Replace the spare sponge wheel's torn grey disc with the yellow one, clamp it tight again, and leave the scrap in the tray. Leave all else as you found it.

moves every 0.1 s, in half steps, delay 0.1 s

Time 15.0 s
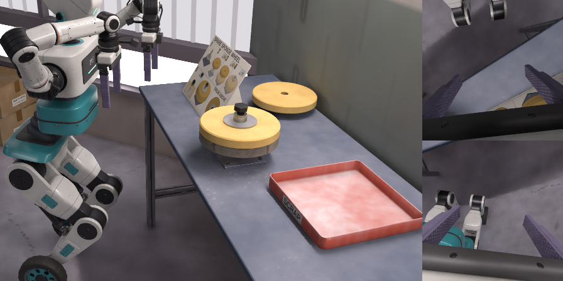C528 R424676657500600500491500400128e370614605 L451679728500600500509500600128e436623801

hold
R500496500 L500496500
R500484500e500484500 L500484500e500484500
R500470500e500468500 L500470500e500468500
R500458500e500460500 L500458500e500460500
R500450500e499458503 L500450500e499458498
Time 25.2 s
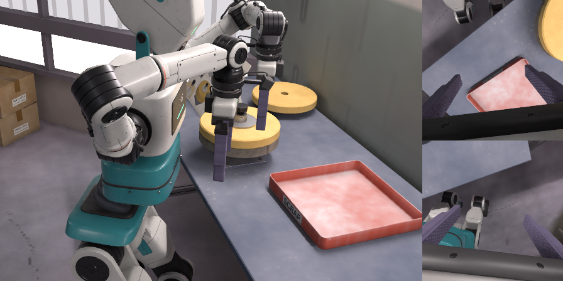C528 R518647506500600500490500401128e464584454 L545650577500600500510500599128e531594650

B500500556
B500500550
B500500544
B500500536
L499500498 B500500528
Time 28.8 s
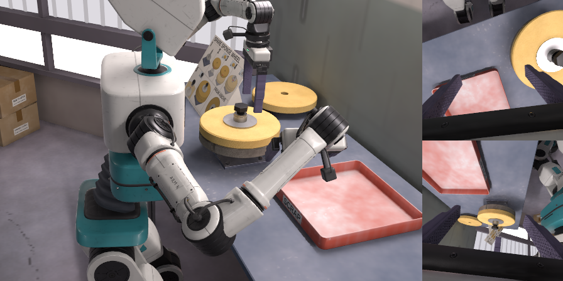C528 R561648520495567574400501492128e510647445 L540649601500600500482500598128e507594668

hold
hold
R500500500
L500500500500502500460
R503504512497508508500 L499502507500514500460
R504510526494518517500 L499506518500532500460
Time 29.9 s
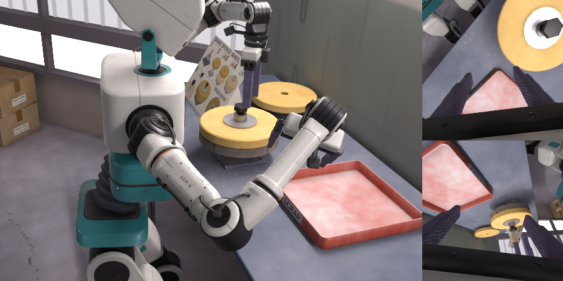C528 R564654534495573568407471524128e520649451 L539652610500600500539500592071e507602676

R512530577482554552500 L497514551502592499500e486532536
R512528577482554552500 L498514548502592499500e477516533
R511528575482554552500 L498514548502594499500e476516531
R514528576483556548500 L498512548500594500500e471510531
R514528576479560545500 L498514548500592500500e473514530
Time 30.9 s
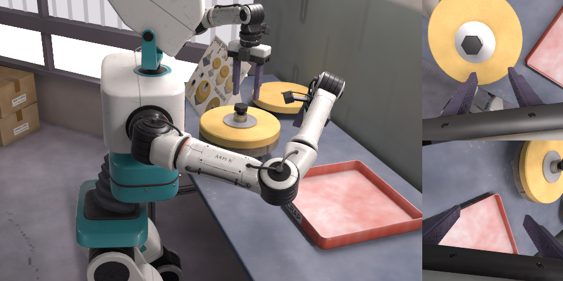C528 R571670577484587547524458587128e547644487 L538660637500600499581500442062e493614694

R513528575476562536500 L498514548502592499500e477528522
R510526567477556533500 L499514546500586500500e476524520
R508520557481546529500 L499512541500580500500e471508518
R506514541489534520500 L498508533502562499500e477500512
R504510526492522512500 L499504520502540499500e486502508
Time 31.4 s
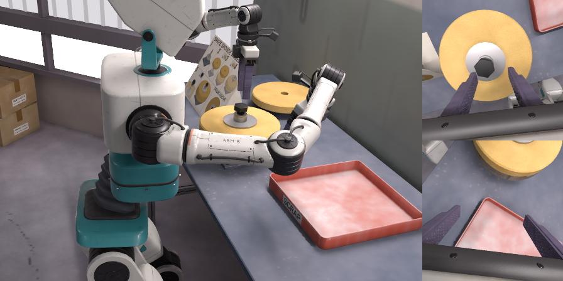C528 R573677596477591536576493565128e552639510 L537663650500600499510499401062e486620700

R503504512496512506500 L499502509500522500500
hold
R500500500
hold
hold
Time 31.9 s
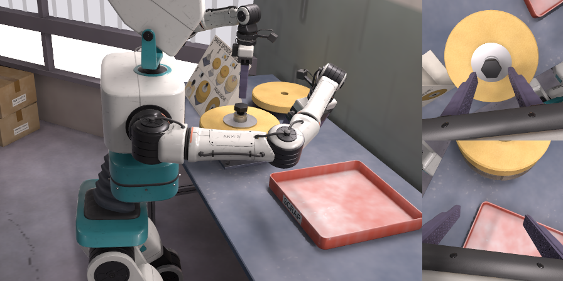C528 R574678599476591535583500556128e552639515 L537664653500600500490500400062e484620702

L500506500500492500500
L499510503500482500500
L497518503500470500500
L497524503500462500500
L500524504500460500500
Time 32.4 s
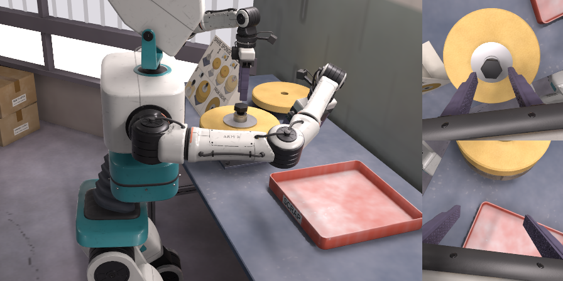C528 R574678600476591535582500557128e552639515 L536667654500600500508500400062e484621702

L500524504500460500500
L499526503500470500500
L498528501500484500500
L498532501
L500536500
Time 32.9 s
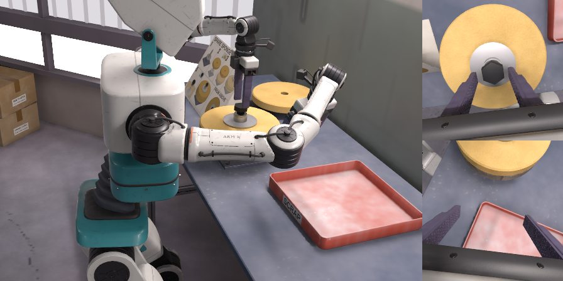C528 R574678600476591535582500557128e552639515 L536674654500600500534500406062e482624703

L501536502
L500530500500500500472e494502502
L500518500e494498502
L500506500
hold
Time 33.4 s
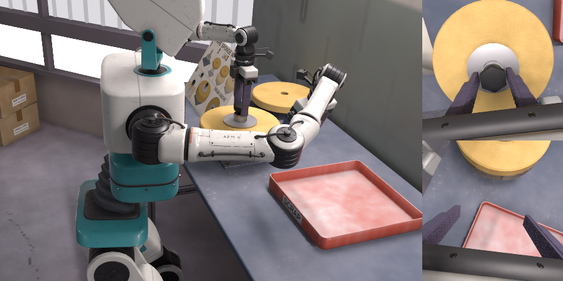C528 R574678599476591535582500557128e552639515 L536682654500600500534500406045e481626704

hold
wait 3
L499500503500454500500
L499500503500408500500
L499500503500394500500
L499500503500392500500e497492499
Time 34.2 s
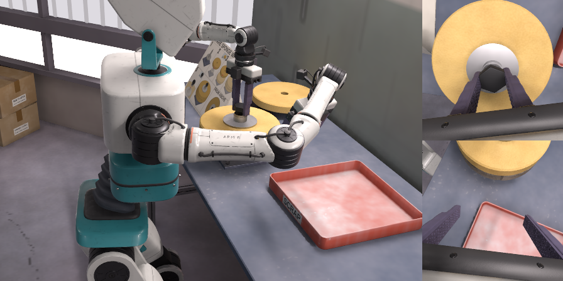C528 R574678599476591535582500557128e552639515 L536682654500600500571500429044e481626704

L499500503500392500500
L499500503500392500500
L499500503500390500500
L499500503500390500500e496488500
L499500503500392500500
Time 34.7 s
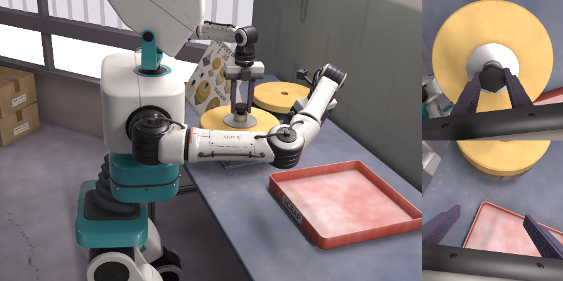C528 R574678599476591535582500557128e552639515 L536682654500600500597500524044e481625704

L499500503500392500500
L499500503500390500500
L499500503500390500500e497490499
L499500503500392500500
L499500503500392500500
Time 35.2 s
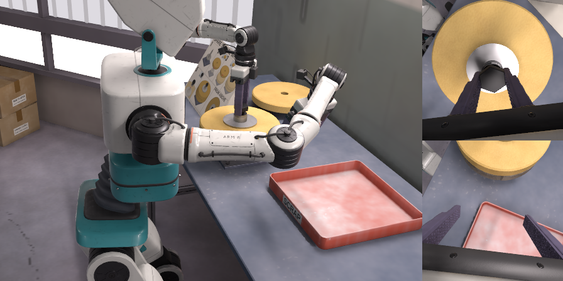C528 R574678599476591535582500557128e552639515 L536682654500600500530500595044e480623704

L499500503499390498500
L499500503499390498500e494492500
L499500503499392498500
L499500503500392500500
L499500503500392500500
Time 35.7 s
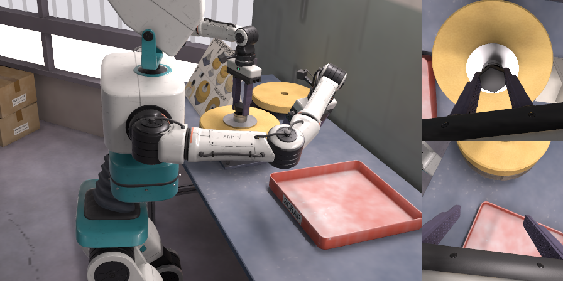C528 R574678599476591535582500557128e552639515 L536682654500600500434500575044e480621703

L499500503499390498500e494494500
L499500503499390498500
L499500503499392498500e492492501
L499500503499392498500
L499500503499398498518
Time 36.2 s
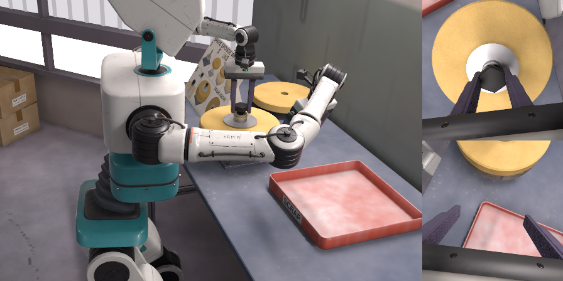C528 R574678599476591535582500557128e552639515 L536682654500600500402500482044e480619703

L499500503499434498500
hold
L499500503499494498500
hold
hold
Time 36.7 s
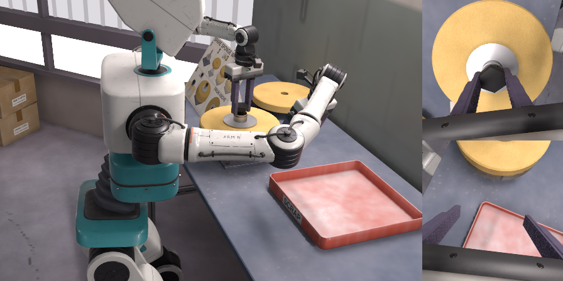C528 R574678599476591535582500557128e552639515 L536682654500600500416500445044e479619703

hold
hold
hold
hold
L502500499500500500500
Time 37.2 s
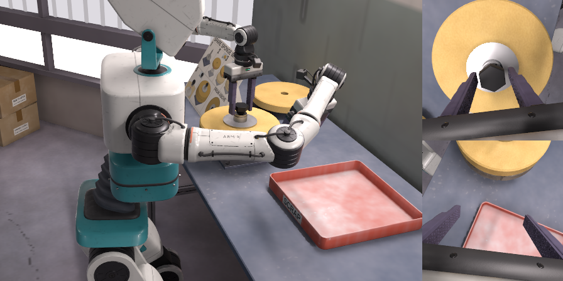C528 R574678600476591535582500557128e552639515 L536682655500600500416500445062e479619703

hold
hold
hold
L500500500500548500500e499494498
L500500500500598500500
L500500500500612500500
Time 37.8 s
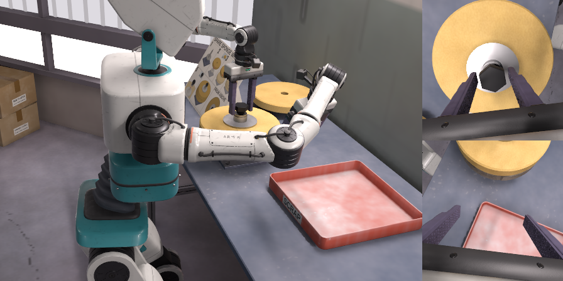C528 R574678600476591535582500557128e552639515 L536682654500600500409500458062e479618703

L500500500500614500500
L500500500500614500500
L500500500500614500500e502500499
L500500500502614499500
L500500500502614499500
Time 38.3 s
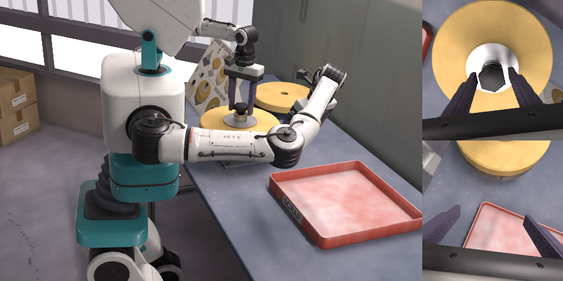C528 R574678600476591535582500557128e552639515 L536682654500600500421500561062e479621704

L500500500500614500500
L500500500500612500500e500502500
L500500500500612500500
L500500500500614500500
L500500500502614499500
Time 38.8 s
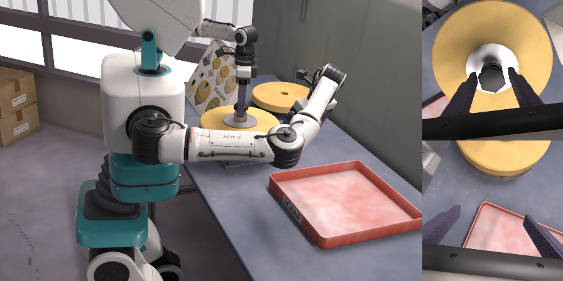C528 R574678599476591535582500557128e552639515 L536682654500600500517500598062e480622704

L500500500502614499500
L498500501500614500500e502502499
L500500500500614500500
L500500500500614500500
L500502500500614500500e502504499
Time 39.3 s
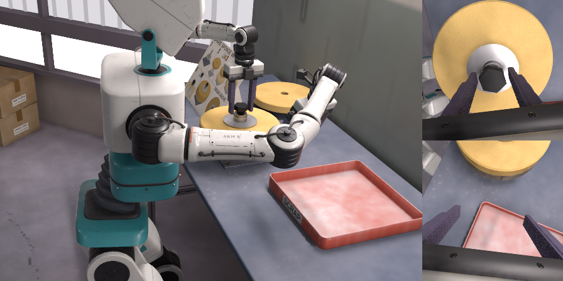C528 R574678600476591535582500557128e552639515 L536682654500600500595500530062e480624704

L500500500502612499500
L500500500502612499500
L500500500500614500500
L500500500500614500500e500500500
L500500500500614500500
